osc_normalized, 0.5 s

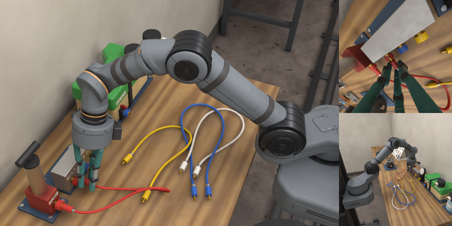R 609 296 52, 3 31 -95, 11 -95 -30, 20. Base. Camera 164 832 989, 26 -65 -71, -92 -38 1

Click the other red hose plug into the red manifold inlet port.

[-0.111, 0.039, -0.013, 0.005, -0.064, 0.005, 0.83, 0.001, 0.000, -0.002]
